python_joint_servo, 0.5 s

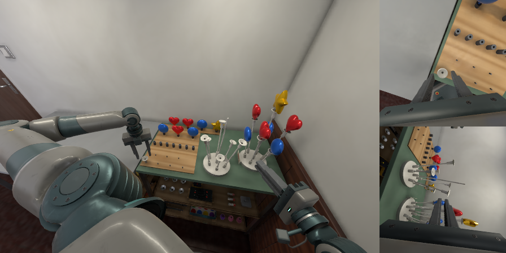R joints 10 2 -24 137 -140 66 -106, 499 86 240, 52 84 -12, 6 10 99, 9. L joints 101 116 -113 129 78 -83 -98, 246 584 78, 0 0 -100, 92 -40 0, 54. Torso joints 703. Base. Head 46 38. Camera 111 65 651, 55 57 -62, 72 -69 0
right.servo_j([0.182, 0.040, -0.412, 2.400, -2.449, 1.153, -1.844])
right.gripper.move(0.009)
left.servo_j([1.763, 2.023, -1.967, 2.258, 1.363, -1.453, -1.717])
left.gripper.move(0.054)
torso.move(0.703)
base.move(0.000, 0.000, 0.000)
head.move(0.806, 0.663)

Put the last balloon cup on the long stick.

right.servo_j([0.183, 0.039, -0.412, 2.400, -2.450, 1.154, -1.843])
right.gripper.move(0.010)
left.servo_j([1.754, 2.013, -2.010, 2.243, 1.333, -1.410, -1.714])
left.gripper.move(0.044)
head.move(0.803, 0.663)
